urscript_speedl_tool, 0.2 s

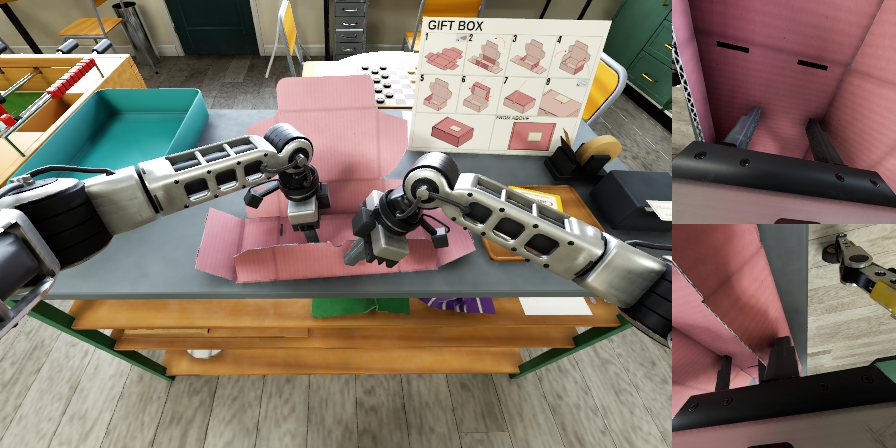R 28 456 284, -47 88 -2, 5 0 -100, 0. L -43 490 373, 14 99 1, -5 0 100, 65. Base. Head 0 52. Camera 1346, 0 78 62, 100 0 0

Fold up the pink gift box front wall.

speedl(in_tool([0.001, -0.019, 0.002, -0.03, 0.00, 0.01]), a=5) # right
rq_move(255) # right
speedl(in_tool([0.000, 0.000, 0.000, 0.00, 0.00, 0.00]), a=5) # left
rq_move(104) # left
set_base([0.000, 0.000, 0.00])
set_head([0.00, 0.00])
